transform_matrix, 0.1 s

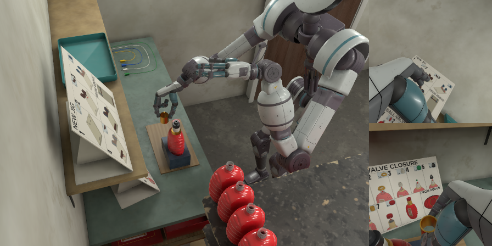R 743 -138 1010, 32 43 -84, 80 -60 0, 22, tips 22 28 153, 23 85 155, 9 55 82. L 634 24 1381, 61 -78 -14, -77 -54 -35, 119, tips 21 14 152, 30 -130 154, 6 -130 154. Base. Camera 1239 911 2188, -34 -59 -73, -88 48 3
right matrix: 0.508 0.798 0.323 0.743 0.673 -0.602 0.430 -0.138 0.538 -0.001 -0.843 1.010; gripper: 0.022; thumb: 0.022 0.028 0.153; index: 0.023 0.085 0.155; middle: 0.009 0.055 0.082
left matrix: -0.193 -0.766 0.614 0.634 -0.322 -0.542 -0.777 0.024 0.927 -0.347 -0.142 1.381; gripper: 0.119; thumb: 0.021 0.014 0.152; index: 0.030 -0.130 0.154; middle: 0.006 -0.130 0.154
base: 0.000 0.000 0.000

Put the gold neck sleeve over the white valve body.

right matrix: 0.520 0.788 0.331 0.743 0.664 -0.616 0.424 -0.129 0.538 -0.001 -0.843 1.061; gripper: 0.007; thumb: 0.023 0.040 0.151; index: 0.025 0.073 0.153; middle: 0.009 0.055 0.079
left matrix: -0.193 -0.766 0.614 0.634 -0.322 -0.541 -0.777 0.024 0.927 -0.347 -0.142 1.382
